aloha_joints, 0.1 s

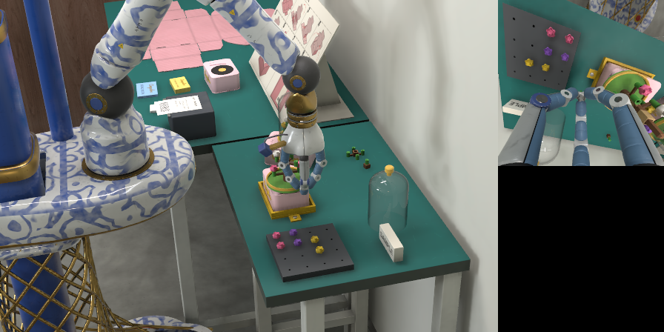R joints 28 25 1 113 -1 42 -105, 433 -186 103, 0 0 -100, 19 98 0, 12, tips 0 -14 147, 12 7 146, -12 7 147. Torso joints 524. Base. Camera 89 -1597 1053, 14 84 -53, 98 -19 -5
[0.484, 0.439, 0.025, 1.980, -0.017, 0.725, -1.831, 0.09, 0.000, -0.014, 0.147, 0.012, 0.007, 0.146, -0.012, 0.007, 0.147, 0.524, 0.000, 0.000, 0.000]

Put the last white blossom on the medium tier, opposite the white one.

[0.499, 0.397, 0.074, 1.987, -0.029, 0.768, -1.952, 0.00, 0.000, -0.011, 0.145, 0.008, 0.004, 0.144, -0.007, 0.005, 0.145, 0.524, 0.000, 0.000, 0.000]
